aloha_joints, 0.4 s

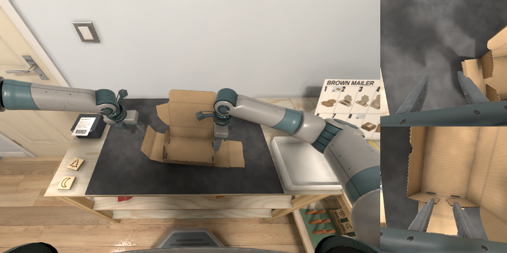R joints 57 32 -73 109 62 -97 -12, 532 -127 82, 1 -1 -100, 99 -11 1, 48. L joints 91 46 -121 109 67 -49 68, 605 245 85, 25 -13 -96, -10 -99 11, 70. Torso joints 802. Base. Head -1 52. Camera 129 0 719, 62 -1 -79, -2 -100 0
[1.583, 0.804, -2.110, 1.901, 1.162, -0.858, 1.185, 0.55, 0.989, 0.552, -1.274, 1.909, 1.084, -1.697, -0.212, 0.38, 0.802, 0.000, 0.000, 0.000, -0.020, 0.902]

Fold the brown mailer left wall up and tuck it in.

[1.643, 0.634, -2.076, 1.967, 1.153, -1.056, 1.381, 0.55, 0.977, 0.548, -1.280, 1.888, 1.081, -1.678, -0.227, 0.39, 0.801, 0.000, 0.000, 0.000, -0.020, 0.901]
